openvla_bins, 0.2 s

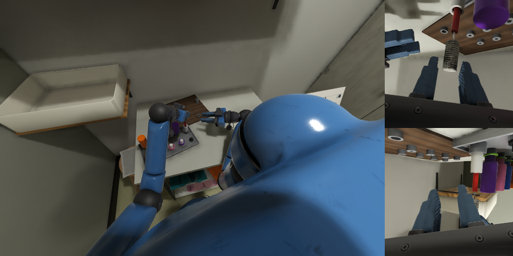R 66 -61 738, -89 -3 45, -24 87 -42, 28. L -43 -74 663, 32 -10 94, -90 -35 27, 34. Base. Head -38 52. Camera 1460, 0 -61 -79

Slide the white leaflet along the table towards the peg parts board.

128 128 128 128 128 128 77 128 116 111 128 128 128 91 128 128 128 128 128
